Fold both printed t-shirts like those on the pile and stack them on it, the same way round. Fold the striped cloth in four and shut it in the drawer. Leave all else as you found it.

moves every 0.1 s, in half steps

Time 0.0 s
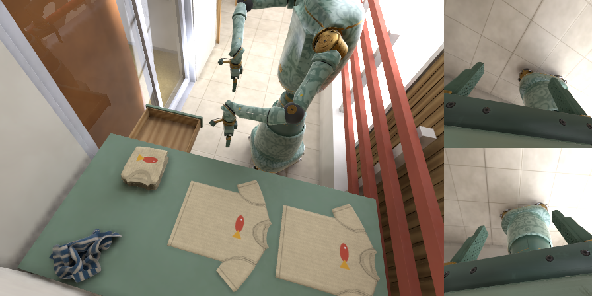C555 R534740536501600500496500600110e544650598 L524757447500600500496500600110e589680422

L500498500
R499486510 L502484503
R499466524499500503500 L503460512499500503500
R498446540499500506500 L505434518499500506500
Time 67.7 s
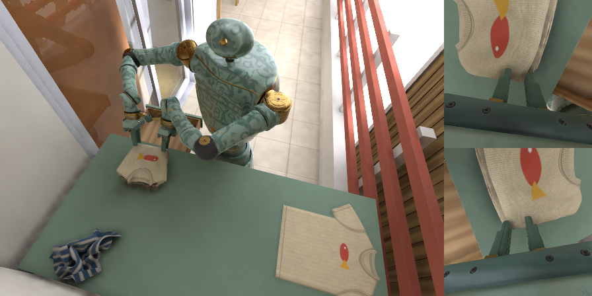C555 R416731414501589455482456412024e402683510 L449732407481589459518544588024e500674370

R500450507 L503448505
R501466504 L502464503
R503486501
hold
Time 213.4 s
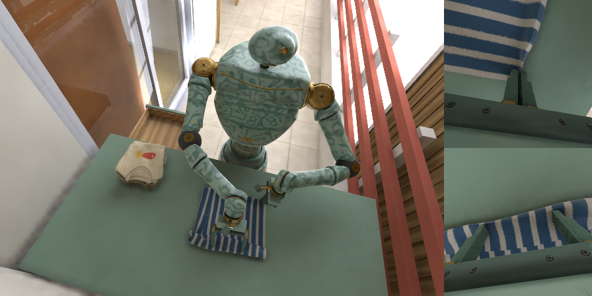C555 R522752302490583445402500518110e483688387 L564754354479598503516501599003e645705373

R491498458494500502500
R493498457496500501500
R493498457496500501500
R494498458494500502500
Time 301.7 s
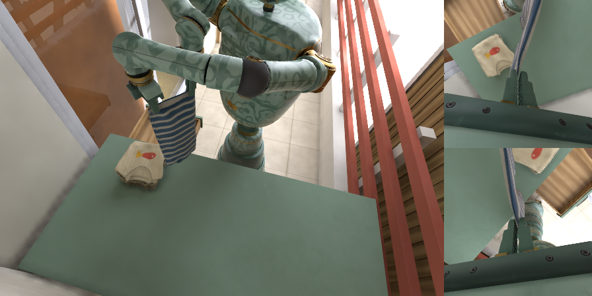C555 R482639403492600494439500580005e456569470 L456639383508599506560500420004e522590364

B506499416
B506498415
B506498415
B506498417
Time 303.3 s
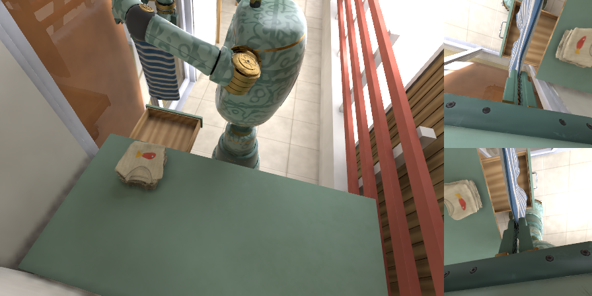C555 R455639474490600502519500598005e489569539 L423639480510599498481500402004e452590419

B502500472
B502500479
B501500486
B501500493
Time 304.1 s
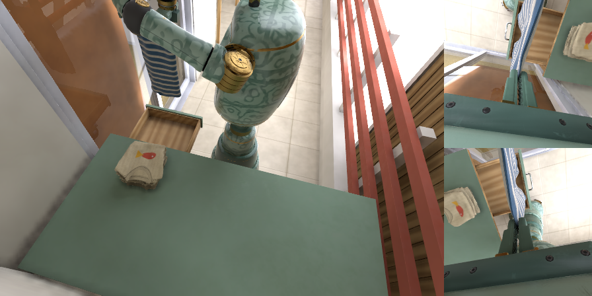C555 R456639481491600502527500596005e494569543 L424639491510599497473500404004e449590426

hold
R502500499500500500500
hold
hold
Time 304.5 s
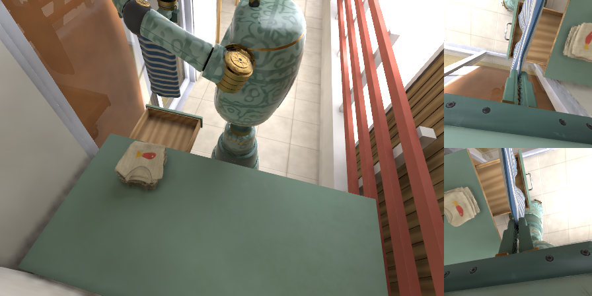C555 R456639481491600502527500596005e494569543 L424639491510599497473500404004e449590426

hold
R501498502
hold
hold
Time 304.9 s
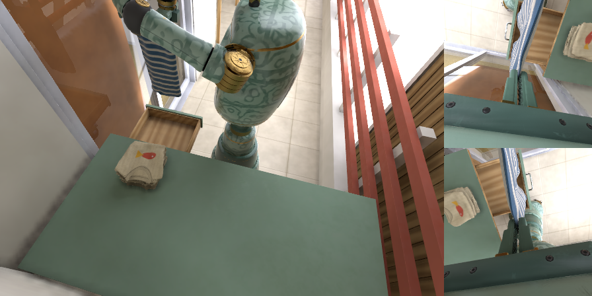C555 R456639482491600502527500596005e494569543 L424639491510599497473500404004e449590426

hold
hold
R502502499 L502502499
R502512499e499510498 L500512500e500510500
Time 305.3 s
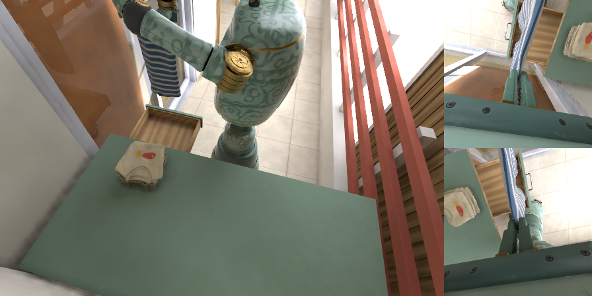C555 R456639482491600502527500596005e494570543 L424639491510599497473500404004e449591426

R502524499e499522498 L500524500e498520501
R500536500e498532501 L500536500e494532499
R500544500e496538501 L500544500e493538497
R500552500e491544501 L500552500e491544497
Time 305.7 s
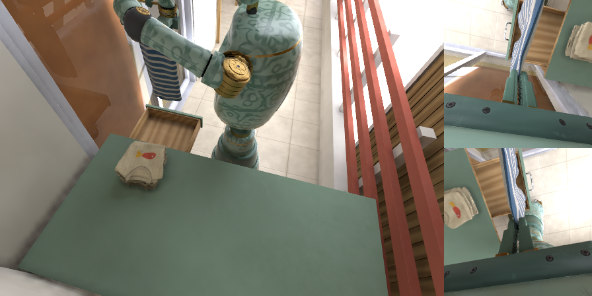C555 R456647482491600502527500596005e493576543 L424647491510599497473500404004e448597426

R500550500e492544503 L500550500e491544497
R500546500e494542502 L500546500e491544497
R502544499e494540502 L500544500e492542498
R502542499e494540502 L500542500e492540498
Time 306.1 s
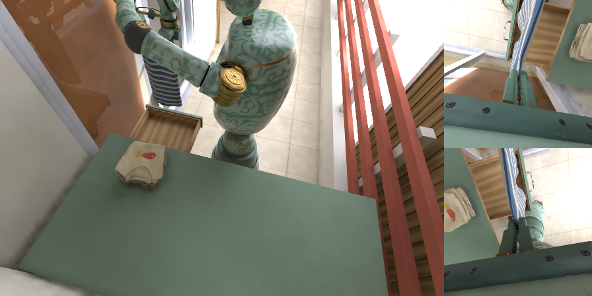C555 R456658482491600502527500596005e491586543 L424658491510599497473500404004e445607425

R502540499e494540502 L502540499499500498500e489542498
R503540501e492540503 L502542499e489542498
R501542502e492538503 L500542500e489538495
R500538500e494534502 L500538500e489536495
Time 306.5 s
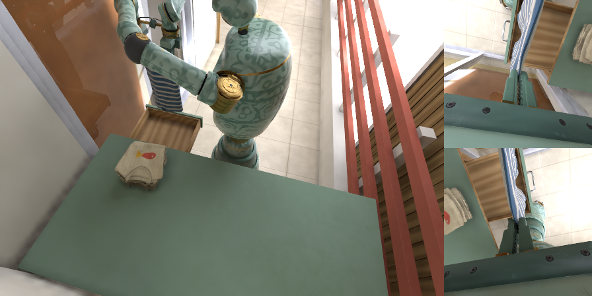C555 R456666482491600502527500596005e490594544 L424666491511599497473500404004e443615424

R502536499e496534501 L503536501e489536495
R502538499e494536502 L503538501e489538495
R502540499e492538503 L500538500e488538496
R502540499e492536503 L500538500e487538494
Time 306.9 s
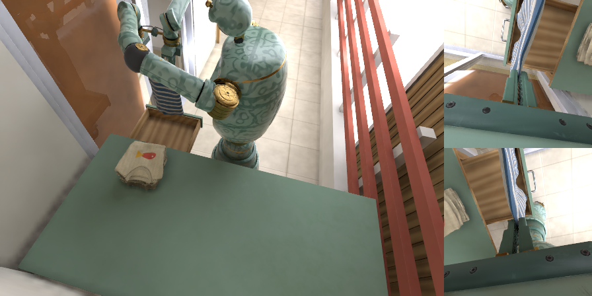C555 R455676482491600502527500596005e488602544 L424676491511599497473500404004e441624424

R503538501e494534502 L503536501e488536493
R503532501e496532501 L503532501501500502500e488534493
R503526501e498530501 L502526499e489530495
R503516498e500518500 L502516499e493520497
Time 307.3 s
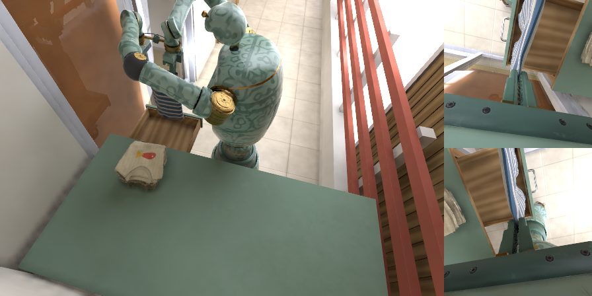C555 R456684482491600502527500596005e487609545 L424683491510599497473500404004e438631422

Re502506499 Le499506498
hold
hold
hold
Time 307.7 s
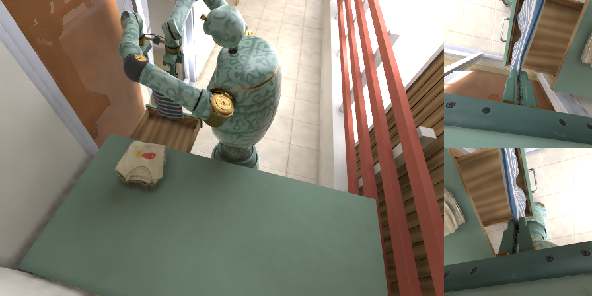C555 R456684481490600502527500596005e488610545 L424684491510599497473500404004e438632422

L500500500
hold
hold
hold
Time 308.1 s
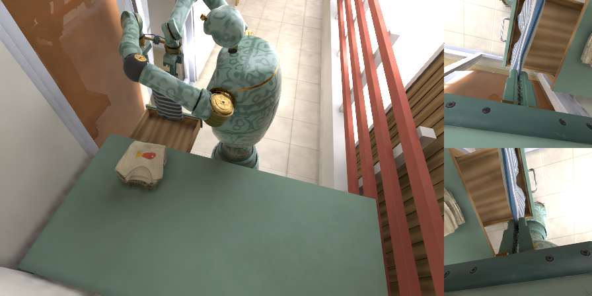C555 R456684481491600502527500596005e487610545 L424684491510599497473500404004e438632422

hold
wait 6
R504510502 L501512502
R503522505 L502524503
R503532505 L503532505
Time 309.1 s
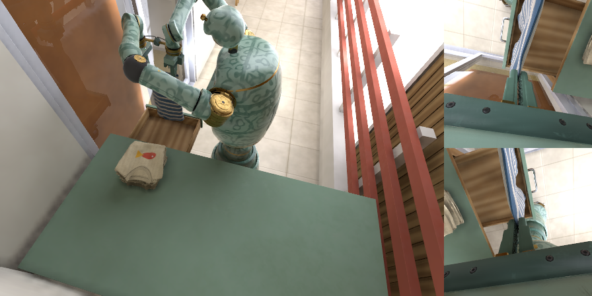C555 R456687482491600503527500596005e487611545 L425687491510599497473500404004e438633422

R503540505 L503538505
R504542507 L503542505
R504542507 L503542505
R503542505 L502542503
